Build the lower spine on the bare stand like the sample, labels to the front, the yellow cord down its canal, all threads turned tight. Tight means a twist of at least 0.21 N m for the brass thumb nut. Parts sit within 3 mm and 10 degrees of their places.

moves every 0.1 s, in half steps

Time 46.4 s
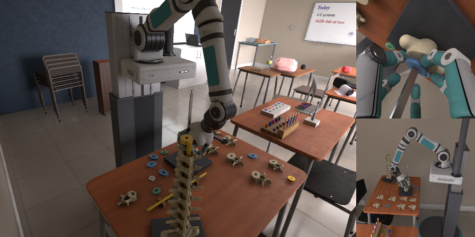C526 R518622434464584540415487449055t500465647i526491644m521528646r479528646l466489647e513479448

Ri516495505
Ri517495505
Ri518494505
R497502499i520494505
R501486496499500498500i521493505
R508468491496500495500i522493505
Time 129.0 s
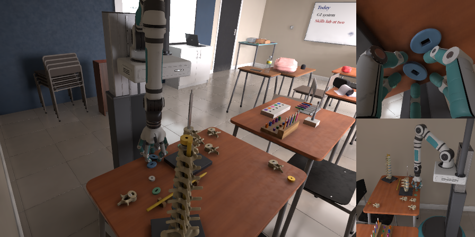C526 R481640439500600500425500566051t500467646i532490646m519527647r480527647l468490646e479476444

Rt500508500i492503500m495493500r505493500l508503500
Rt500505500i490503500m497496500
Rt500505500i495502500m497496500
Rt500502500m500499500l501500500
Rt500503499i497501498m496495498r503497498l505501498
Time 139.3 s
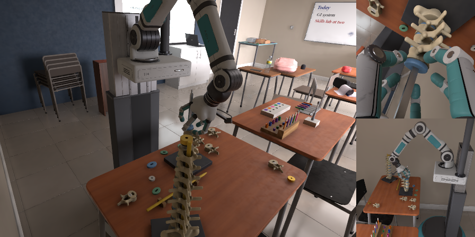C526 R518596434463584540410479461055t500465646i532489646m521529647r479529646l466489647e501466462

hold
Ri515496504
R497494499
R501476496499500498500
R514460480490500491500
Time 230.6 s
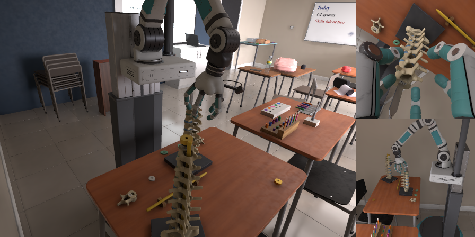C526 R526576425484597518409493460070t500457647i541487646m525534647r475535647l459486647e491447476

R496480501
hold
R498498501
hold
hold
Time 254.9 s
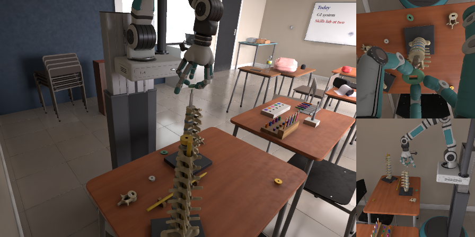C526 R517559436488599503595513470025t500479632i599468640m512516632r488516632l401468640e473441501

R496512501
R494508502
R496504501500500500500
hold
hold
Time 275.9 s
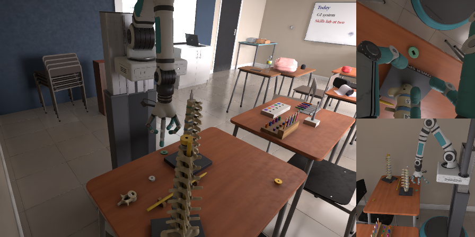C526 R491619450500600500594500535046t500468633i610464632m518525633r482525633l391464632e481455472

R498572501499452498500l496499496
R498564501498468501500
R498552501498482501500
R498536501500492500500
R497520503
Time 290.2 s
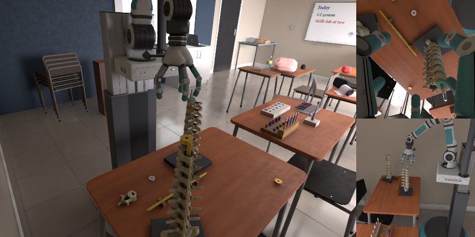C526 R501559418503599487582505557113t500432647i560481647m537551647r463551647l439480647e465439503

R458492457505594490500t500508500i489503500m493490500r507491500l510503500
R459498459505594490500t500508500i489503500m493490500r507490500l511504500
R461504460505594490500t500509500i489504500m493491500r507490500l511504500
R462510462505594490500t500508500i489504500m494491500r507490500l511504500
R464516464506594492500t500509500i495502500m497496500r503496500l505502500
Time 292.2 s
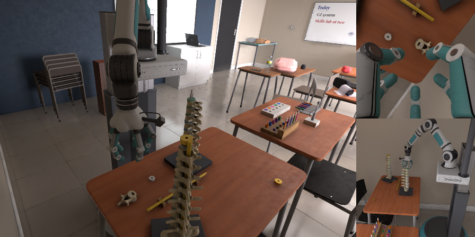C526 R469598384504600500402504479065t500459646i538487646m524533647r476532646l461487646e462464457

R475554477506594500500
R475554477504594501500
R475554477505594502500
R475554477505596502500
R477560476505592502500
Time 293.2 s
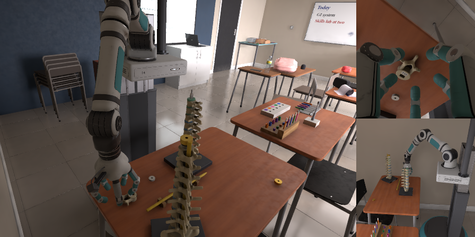C526 R459629373504600504461498592065t500459646i538487646m524533647r476533646l461487646e457490439

hold
hold
hold
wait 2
R501496502
hold
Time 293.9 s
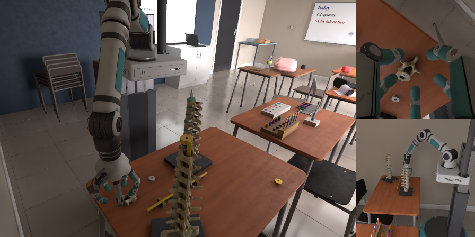C526 R459629373504600503461499592065t500459646i538487646m524533647r476533646l461487646e457490439

hold
hold
R499512503
R499528503
R499538504
R501536504
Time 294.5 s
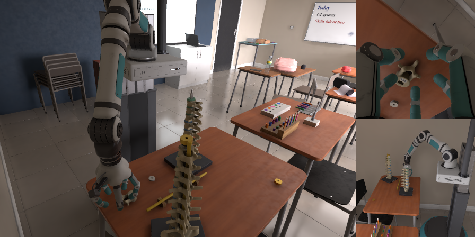C526 R459634373504600503461498592065t500459646i538487646m524533647r476533646l461487646e457494438

R501532502
R501526502500500500500t500501500i499500500m499498500r501500500l501501500
R499516504503500497500t500505500i496502500m497495500r503497500l504502500
R501504502504500494500t500508500i493503500m495493500r505494500l508503500
R502504506506500494500t500510500i490503500m494491499r506492500l510503500
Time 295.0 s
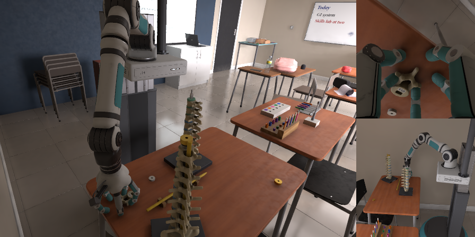C526 R459640373506600505461498592058t500464646i536489646m521529647r478531646l464488647e456499436

R505504509508500491500i490503501m497496500r499501500l499500500
R505504509506500492500t500505500i497501501m497496500
R504504507506500494500t500504500i498500501m498497500
R504504507506500494500t500501499m499498499r501496499l504502499
R503504508t500503499i496501499m496495498r506491498l510504498
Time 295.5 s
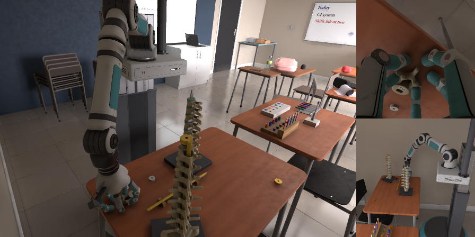C526 R460640374511599509461496592047t500472646i527492645m517523646r478531646l464488647e455501435

R503504508505500496500t500506497i491502497m494492496r509487496l515505496
R503502508t500507498i491503497m494492496l513505496
R499488504t500505498l510506496
R497472503t500502499r502491497
R499456503
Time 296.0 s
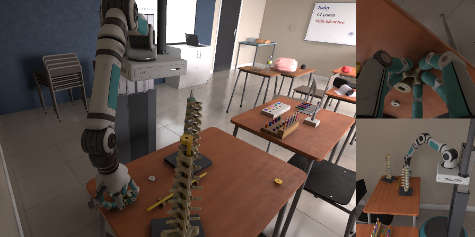C526 R460638375513599512460494592030t500479643i521493644m511514642r486527645l474487645e455500436

R501450502i496501498
R501454502
R501464502
R499480503
hold
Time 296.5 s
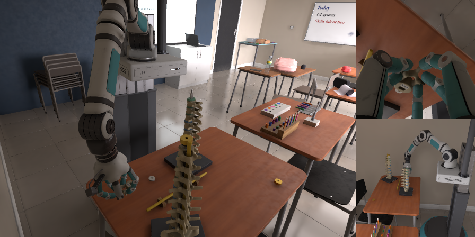C526 R460628375513599511461494592030t500479643i521493644m510514642r486527645l474487645e455493438

hold
hold
R510480509499492498500
R521458518497482499500
R533430529496468501500
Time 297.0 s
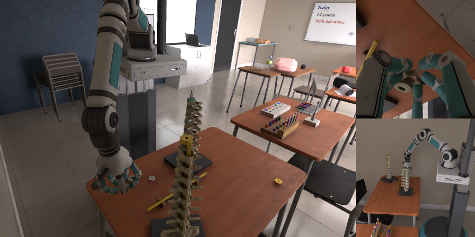C526 R463622377512599512452496588030t500479643i521493644m510514642r486527645l474487645e456489440

R545410538494458502500
R553396543494454502500
R556392546496450501500
R559396549499448503500
R562400553501448502500
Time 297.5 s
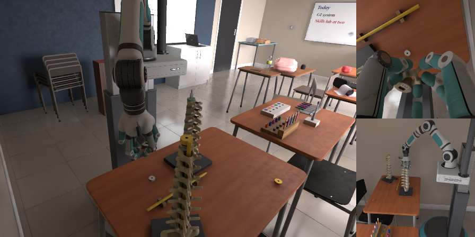C526 R477595389505599511418497558030t500479643i521493644m510514642r486527645l474487645e464466455

R568406557501450502500
R571410560500450500500
R575418565500450500500
R578422566501448502500
R580426568503450501500
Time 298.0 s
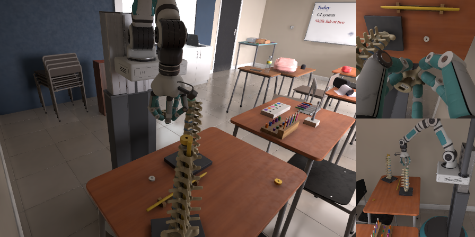C526 R497573406498599511401496514030t500479643i521493644m510514642r486527645l474487645e472451475

R580426568504450501500
R580428568504450501500
R580428568504450501500
R575434565504454501500
R568444557504458501500
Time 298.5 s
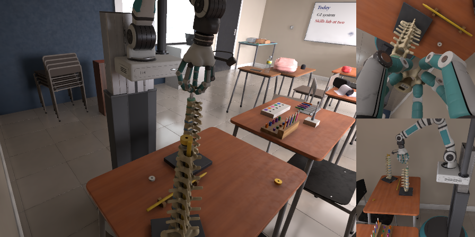C526 R519554424491599511405495469030t500479643i521493644m510514642r486527645l474487645e476444491

R547476539504470501500
R526508521504484501500
R510520509504494499500
R501514502
R496508501
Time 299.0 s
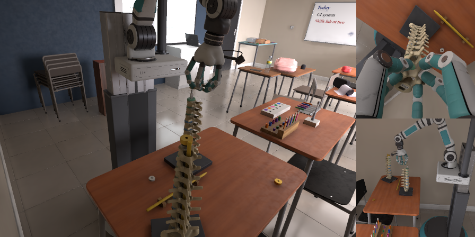C526 R524556428490599512409496458030t500479643i521493644m510514642r486527645l474487645e478444492

R494506502500500500500
R496506501
R497504499
R497502499
hold
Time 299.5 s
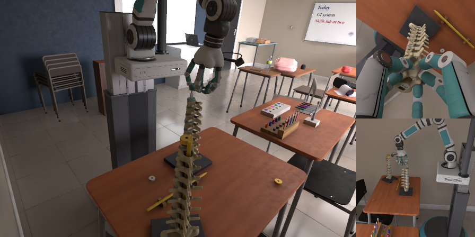C526 R524557428489599512409495458030t500479643i521493643m510514642r486527645l474487645e479445492

R496498501
hold
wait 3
R496500499
hold
hold
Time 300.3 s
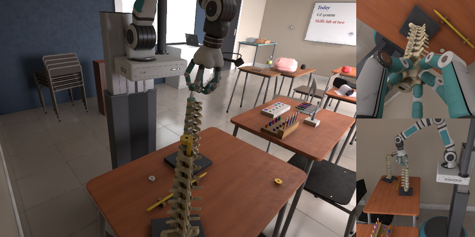C526 R524557428489599512409495458030t500479643i521493643m510514642r486527645l474487645e479445492

R496498501
hold
R496502501
R496512501
R498522501497500499500
R498524501
R496524501
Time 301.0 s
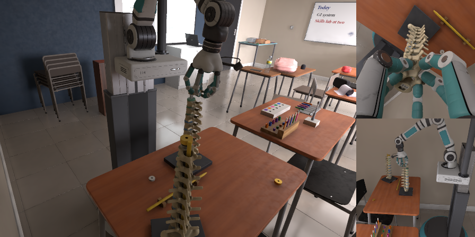C526 R524562428490599511409495458030t500479643i521493643m510514642r486527645l474487645e479445491

R496524501
R497520499t500498501i498500499m501502501r501493498l505505498
R501508497t500490502i507498501m507509503r497499500l497503500
R502500495t500481503i516495503m513518504r492506501l489500501
R502498495t500481502i519494503m513519503r490508501l486499501
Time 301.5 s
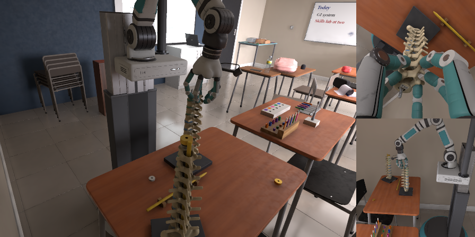C526 R524566427490599511409495458044t500470645i526492644m516522644r483529645l470487646e481446488

R502498495t500487501m509513502r490507501l487499501
R501498496r494504501l492499501
R501498497r498501500l497500500
R501498497l501500500
R501498497l501500500
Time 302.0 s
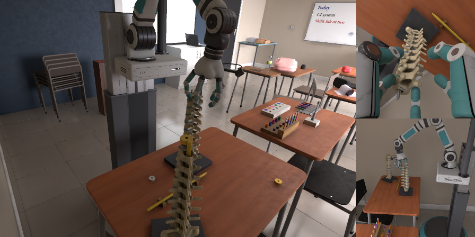C526 R526566426490599511409495458069t500457646i540487646m525534646r474535646l458487647e482447488

hold
hold
hold
R498484501
R498468501
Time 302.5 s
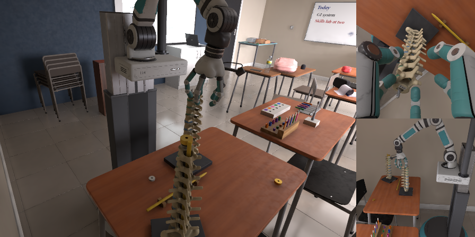C526 R526564426490599511409495458069t500457646i540487646m525534646r475534646l459487647e482447488

R498462501
R496466501
R497480499
hold
hold
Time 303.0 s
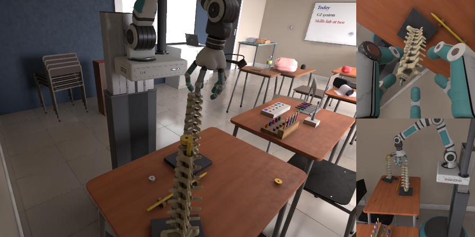C526 R526558425490599511409495458069t500457646i540487646m525534646r475534646l459487647e480446490

R496498501
Ri501499500m501501500
Rt500493502i510497502m505506502r496506502l490497502
Rt500481504i530490503m513518504r488517504l470490503
Rt500466503i558481491m521528502r478530502l442481491
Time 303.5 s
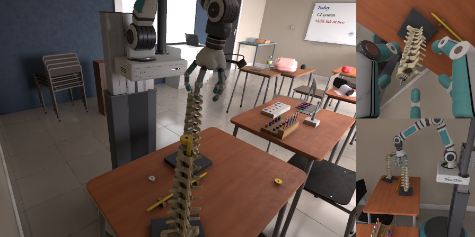C526 R526558425490599511409495458095t500444650i559481650m533545650r467545650l441481650e480445490

Rt500464499i554482486m521528499r478531499l446482486
Rt500473497i537488485m516521497l463488485
Rt500485497i517495490m509513497r492512497l483495490
Ri509497494l489497491
Ri507498495l492498493
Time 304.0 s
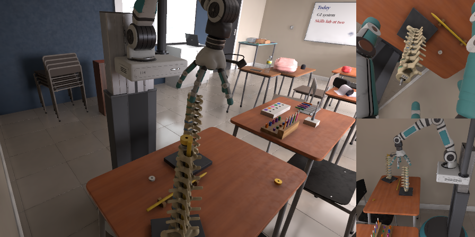C526 R526558425490599511409495458158t500410647i608465633m552572647r448572647l391465633e480446490

Rt500505499i506498495m500500499r500499499
R494498496499498498500t500510500m497496500r503496500
R492498488t500512500m495494500r505493500
R487498479499496498500t500510500m494492500r506492500
R484500472499494498500t500507499m494492499r506492499
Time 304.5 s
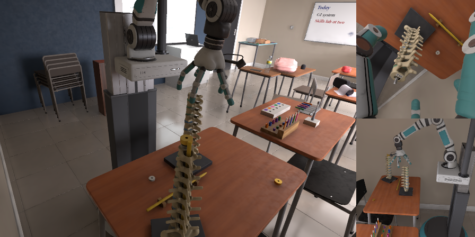C526 R524558422491599511410496456140t500424647i610464632m547564647r454564647l387464629e480446489

R479498465499492498500t500505499m494492499r506492499
R475498458499490498500t500504500m494492500r506492500
R471502453499488498500t500505500m494492500r506491500
R470506449499488496500t500506500m494491500r507491500
R469512452499486496500t500507500m493491500r507490500
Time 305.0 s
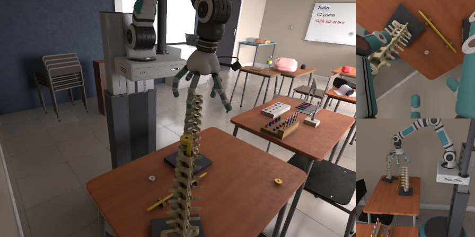C526 R518559410492599509415498447114t500432646i610464632m537552647r463551647l387464629e479448483

R465518455499486496500t500507500m493490500r507491500
R464526462499486496500t500508500m493490500r507491500
R464534468497484497500t500508500m493490500r507490500
R464540476497484497500t500508500m493491499r507490498
R465546484497486497500t500508500m493491495r507490494
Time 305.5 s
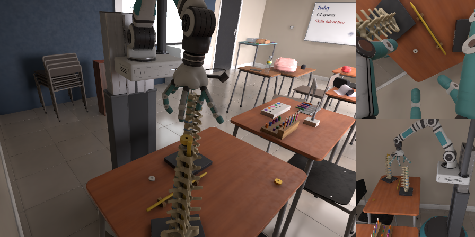C526 R509568400494600507424500435083t500444647i610464632m527538646r473537646l387464629e478452476

R468550492499486496500t500509500m493490491r507491491
R470552498499486498500t500510500m494491489r506491489
R472552503497488499500t500511496m494492490r506492491
R475552507497488497500t500511493m494492495r506492495
R474552509497488497500t500511489m497496497r502497498
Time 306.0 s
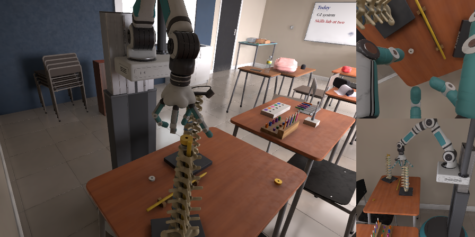C526 R502583400496600505432501426049t500461641i610464632m517524633r483524633l387464629e477455471

R474552509499490498500t500511489m498497499r502497499
R474554509499490498500t500510493m499498500r501498500
R475554507497488499500t500505500m499499500r501498500l501500500
R475552508497488499500t500498503i501500499m498497498r502497498l503501503
R475552508497488497500t500496501i503499497m499499500r500499500l500499500
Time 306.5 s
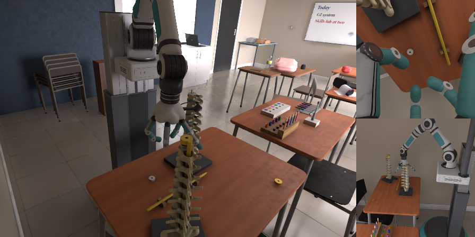C526 R495598402497600503440501420039t500469636i610464632m515521632r485521632l388464630e476459465

R474554509497488497500t500501497
R474554509499490498500t500506497i503499497
R475552507499490498500i503499497
R475552507497488499500i503499497
R474554509497488499500t500501500
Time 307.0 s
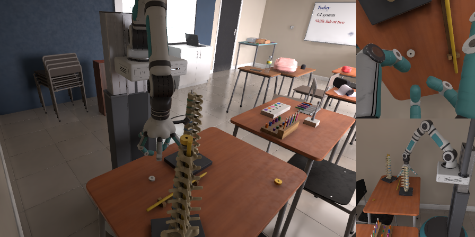C526 R488613404498600502450501414036t500474633i611464631m515521633r484521633l387463629e475465458

R474554509497488497500
R475552508497490497500
R479550507497490499500
R485548505500492500500
R489544504500494500500
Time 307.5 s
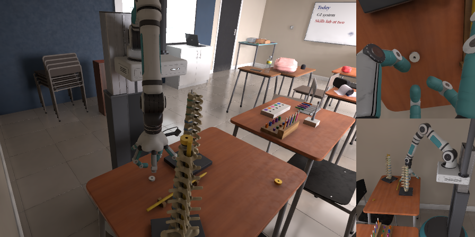C526 R483627405500600501457501409036t500474633i611464631m515521633r484521633l387463629e473473451

R492536503
R495530504
R497522503497500499500
R498514501
R499506503500500500500
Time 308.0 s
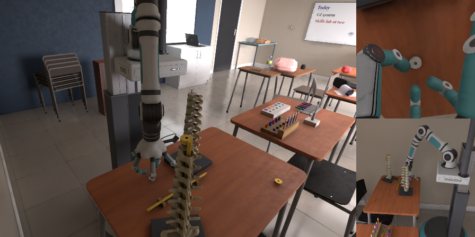C526 R482634405500600500458500409036t500474633i611464631m515521633r484521633l387463629e473478447

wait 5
R501498502
hold
hold
hold
R500512500
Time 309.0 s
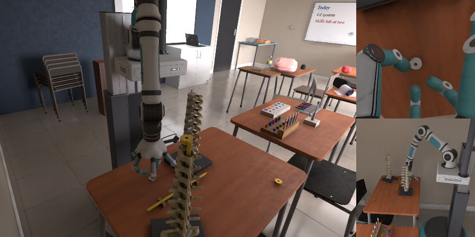C526 R483634406500600500458500409036t500474633i611464631m515521633r484521633l387463629e474479447

R501526502
R501532502
R501532502
R498528501
R498524501
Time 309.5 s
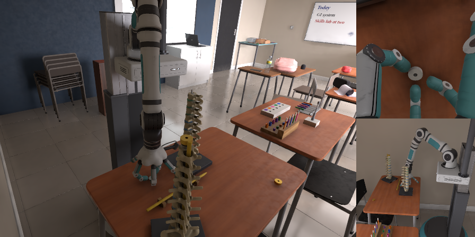C526 R483642406500600500458500409036t500474633i611464631m515521633r484521633l387463629e474485443

R498512501
R499504503
Rt500501500i502499498m499499500r501499500
Rt500505500m497496500r503496500
hold
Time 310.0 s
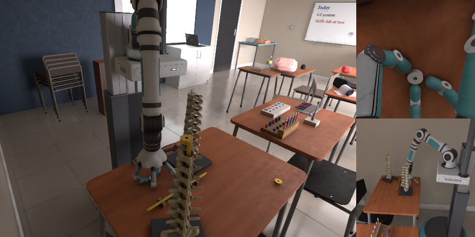C526 R483644405500600500458500409030t500477632i612463630m514519632r486519632l387463629e475487443

Rt500504500i501500499m497496500r503496500
Rt500504500m497496500r503497500
Rt500504500m497496500r503497500
Rt500504500m498496500r503497500
Rt500499500m501500500r500501500
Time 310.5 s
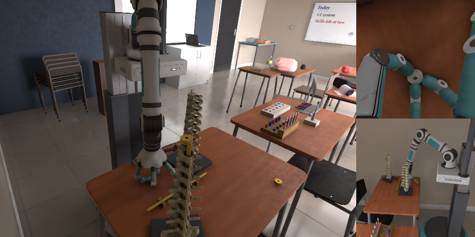C526 R483644405500600500458500409020t500482633i611464631m510515633r489515633l387463629e475487443

Rt500501499i501500499m499499499r501499499l502501501
Rt500503498i497501502m498498498r502498498l505502505
R501498502t500503498i495502504l506502505
R501492502t500503498i495502504l506502505
R498482501i496501503l506502505
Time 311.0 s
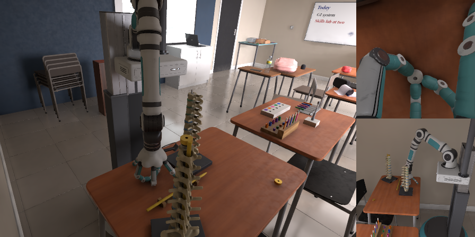C526 R483643406500600500458500409020t500482632i604467637m510515632r489515632l394465635e475486443

R498468501i497500502m499497499l506502505
R498454501l506502504
R500448500
R499454503l503501502
R499472503m498498498l505502503
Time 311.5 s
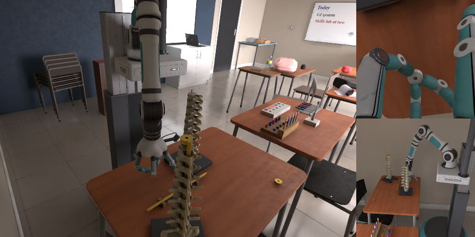C526 R483632406500600500458500409020t500482632i599467640m511514633r490515632l401467640e474478448

hold
hold
Rl503501501
R500494500
R500476500
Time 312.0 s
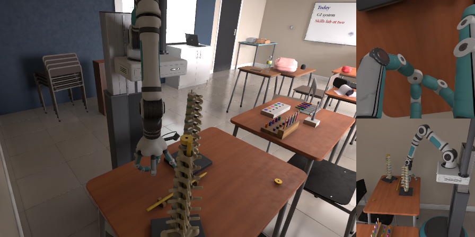C526 R483631406500600500458500409020t500482632i599467640m510514632r489515632l407470643e473477448

R498450501
R499418503
R499392503
R498376501
R498372501
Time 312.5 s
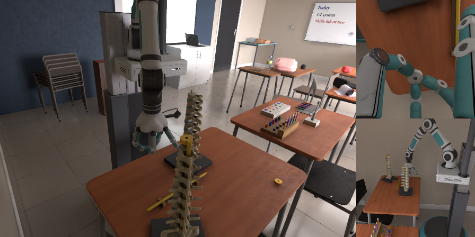C526 R483605405500600500458500409020t500482632i599467640m510514632r489515632l407470643e471461461

R500372500
R501374502
R501372502
R503374503t500502499i503500498m498497498r501497499
R516378516
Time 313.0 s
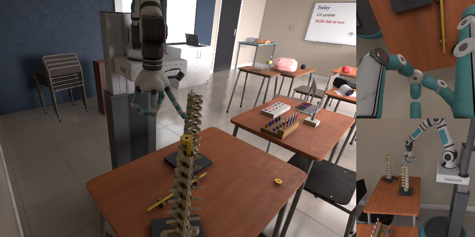C526 R484571406500600500458500409020t500482632i599468641m510514632r489514632l407470643e466446483

R534388531
R558414552
R576442569
R588470578
R591490581
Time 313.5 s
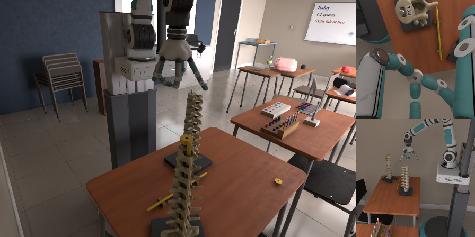C526 R502554423500600500458500409020t500482632i599468641m510514632r489514632l407470643e466440501

R586502578
R574508568
R549520545
R524532521
R506530506
